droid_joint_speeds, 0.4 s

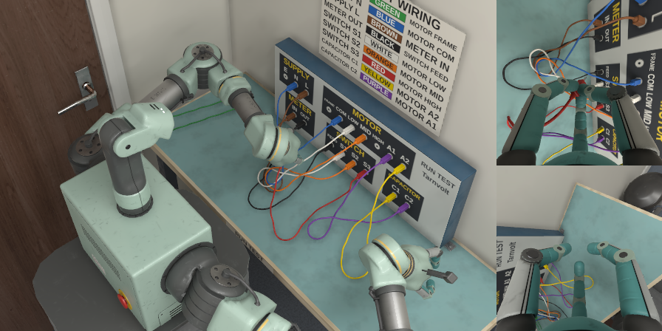R joints 59 75 -52 133 84 -96 -91, 486 -371 198, 64 -6 -77, -76 6 -64, 29, tips 0 -23 146, 20 12 146, -20 11 146. L joints 94 19 -99 119 112 -139 2, 511 111 172, 55 35 -76, 65 41 65, 3, tips 0 5 141, 11 -3 143, -11 -3 143. Torso joints 390. Base. Camera -261 -752 1411, 40 54 -75, 78 -62 -3

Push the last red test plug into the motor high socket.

[0.06, 0.01, -0.10, 0.00, -0.05, 0.05, 0.00, 0.79, 0.000, 0.000, 0.000, 0.000, 0.000, 0.000, 0.000, 0.000, 0.000, -0.52, -0.14, 0.44, -0.14, -1.35, 0.39, -1.48, 0.84, 0.000, 0.003, 0.000, -0.003, 0.000, -0.002, 0.002, 0.000, -0.003, 0.008, 0.000, 0.000, 0.000]
